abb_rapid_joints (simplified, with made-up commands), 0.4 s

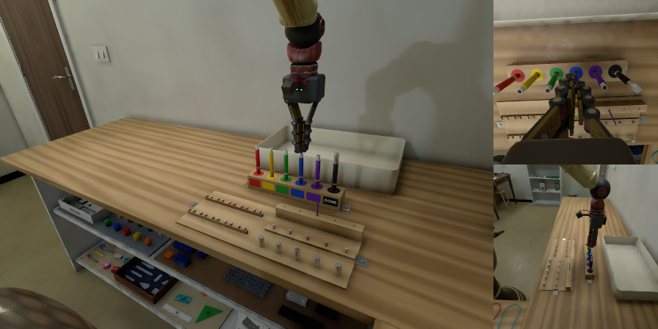R joints 8 50 12 63 0 53 2, 781 -111 154, 1 0 -100, -19 -98 0, 2. Torso joints 293. Base. Camera 100 -235 436, 83 35 -44, 36 -93 -7
MoveAbsJ [8.5,50.4,12.2,63.3,0.0,53.1,2.4], v10, fine, tool0;
g_MoveTo 1.7;
Set_torso [293.1];
Set_base [0.0,0.0,0.0];

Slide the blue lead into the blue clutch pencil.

MoveAbsJ [8.5,50.5,12.2,63.2,-0.1,53.3,2.5], v10, fine, tool0;
g_MoveTo 16.7;
Set_base [0.1,0.0,0.0];
